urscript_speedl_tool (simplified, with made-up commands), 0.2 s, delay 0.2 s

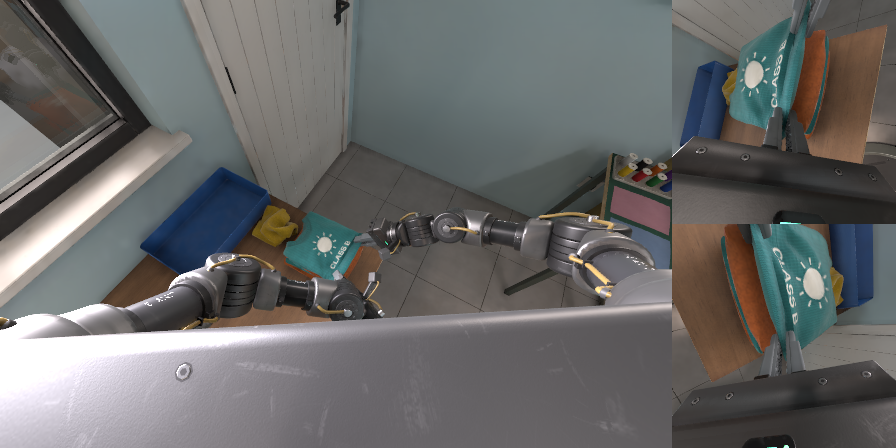R 73 757 353, -70 69 18, -61 -71 36, 8. L 8 758 242, -29 62 73, 61 71 -35, 7. Base. Camera 854, 0 88 48, 100 0 0

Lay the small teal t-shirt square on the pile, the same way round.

right: speedl(in_tool([0.001, 0.000, -0.006, 0.00, 0.00, 0.00]), a=5)
right: rq_move(207)
left: speedl(in_tool([0.002, 0.000, -0.005, 0.00, 0.00, 0.00]), a=5)
left: rq_move(206)
set_base([0.000, 0.000, 0.00])
